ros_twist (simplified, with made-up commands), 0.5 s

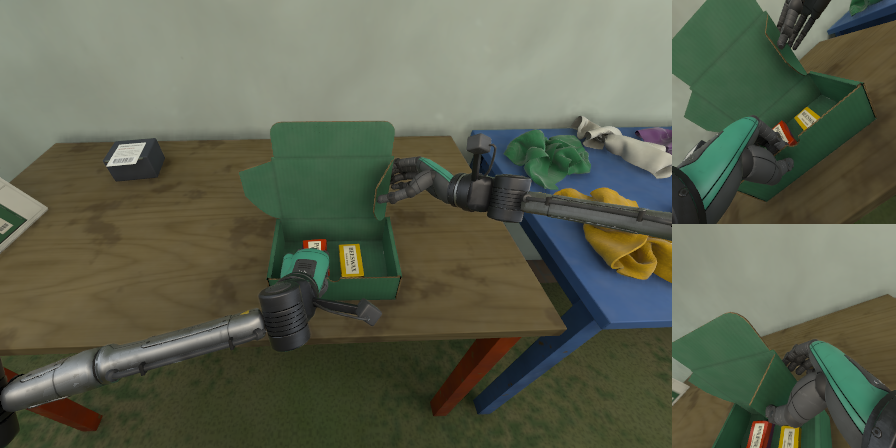R 606 -95 960, 8 90 -42, 100 -9 1, 62, tips 15 7 124, 21 85 125, 4 84 125, -12 85 121, -27 87 109. L 453 32 840, 26 -2 -96, -96 9 -26, 0, tips 16 -41 123, 21 -53 126, 4 -52 125, -13 -50 122, -28 -52 109. Base. Head 0 40. Camera 122 0 1335, 71 0 -71, 0 -100 0

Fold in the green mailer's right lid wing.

right_twist: {linear: {x: 0.004, y: 0.002, z: -0.001}, angular: {x: 0.00, y: 0.00, z: 0.00}}
right_gripper: {position: 0.059}
right_thumb: {thumb_x: 0.000, thumb_y: 0.005, thumb_z: 0.001}
right_index: {index_x: 0.000, index_y: 0.000, index_z: 0.000}
right_middle: {middle_x: 0.000, middle_y: 0.000, middle_z: 0.000}
right_ring: {ring_x: 0.000, ring_y: 0.000, ring_z: 0.000}
right_little: {little_x: 0.000, little_y: 0.000, little_z: 0.000}
left_twist: {linear: {x: 0.000, y: 0.000, z: 0.000}, angular: {x: 0.00, y: 0.00, z: 0.00}}
left_gripper: {position: 0.000}
left_thumb: {thumb_x: 0.000, thumb_y: 0.000, thumb_z: 0.000}
left_index: {index_x: 0.000, index_y: 0.000, index_z: 0.000}
left_middle: {middle_x: 0.000, middle_y: 0.000, middle_z: 0.000}
left_ring: {ring_x: 0.000, ring_y: 0.000, ring_z: 0.000}
left_little: {little_x: 0.000, little_y: 0.000, little_z: 0.000}
cmd_vel: {linear: {x: 0.000, y: 0.000}, angular: {z: 0.000}}
head: {pan: 0.00, tilt: 0.00}
